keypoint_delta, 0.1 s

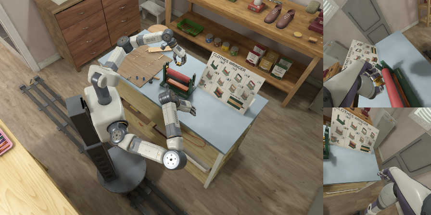R 126 1141 781, 0 100 0, 98 0 21, 96, tips 15 -12 123, 21 106 124, 4 106 125, -13 107 122, -28 104 102. L 120 1176 1243, -1 100 0, -88 0 48, 23, tips 15 -28 124, 20 -67 125, 4 -66 126, -13 -61 121, -28 -62 109. Base. Camera 2293, 0 81 58, 100 0 0

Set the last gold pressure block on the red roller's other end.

R500500500500500499500500499 L558505468516499495488499506t501484495i500509497m501507498r500500500l500500500 B500500500
